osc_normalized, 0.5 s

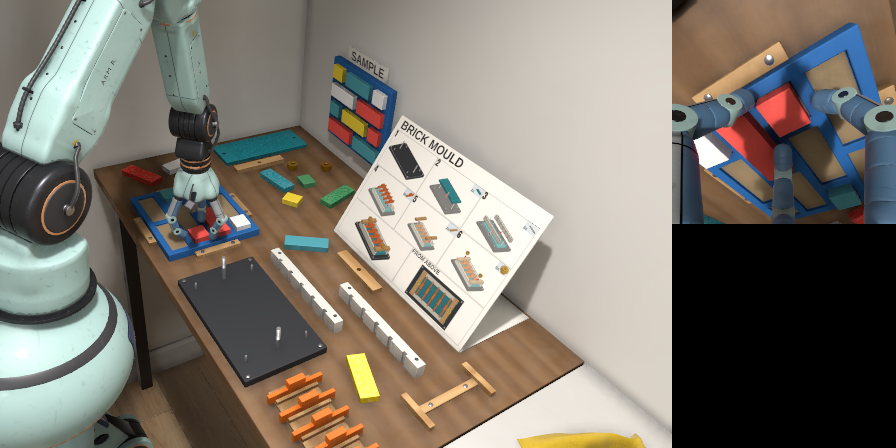R 304 200 40, 0 0 -100, -49 87 0, 57, tips 0 -36 147, 30 17 147, -34 19 146. Base. Camera -111 -809 844, 50 64 -58, 83 -56 9

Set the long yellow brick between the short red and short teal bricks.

[0.069, -0.388, 0.373, 0.001, 0.006, -0.305, 0.13, 0.000, -0.020, 0.000, 0.025, 0.013, 0.003, -0.007, 0.010, 0.000, 0.000, 0.000, 0.000]
